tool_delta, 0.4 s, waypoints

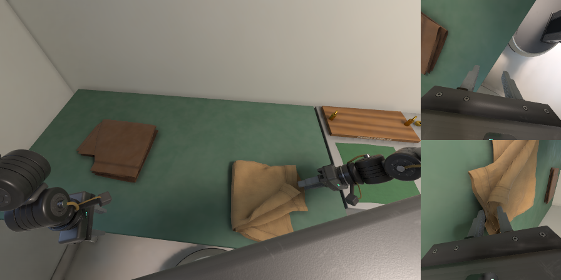R 342 656 283, -68 73 7, -73 -68 1, 28. L -316 582 139, 6 99 12, 20 11 -97, 50. Base. Head -14 53. Camera 693, 0 80 60, 100 0 0

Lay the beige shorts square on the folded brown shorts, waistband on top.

R495502466507500505500 L500500500 B500500500
